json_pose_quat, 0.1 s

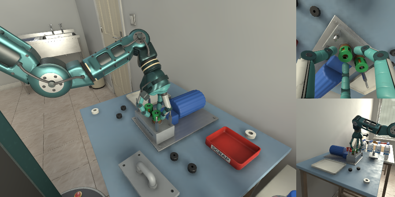R 452 305 105, 0 -1 -100, -86 51 0, 44, tips 0 -31 152, 26 15 152, -26 15 153. Base. Camera 591 -112 435, -32 79 -52, 94 33 -6
{"arm": {"position": [0.452, 0.305, 0.105], "rotation": [0.002, 0.495, -0.869, 0.002], "gripper": 0.044, "thumb": [0.000, -0.031, 0.152], "index": [0.026, 0.015, 0.152], "middle": [-0.026, 0.015, 0.153]}, "base": [0.000, 0.000, 0.000]}

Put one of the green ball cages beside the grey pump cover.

{"arm": {"rotation": [0.001, 0.495, -0.869, 0.001], "thumb": [0.000, -0.029, 0.152], "index": [0.025, 0.015, 0.152], "middle": [-0.025, 0.015, 0.153]}}
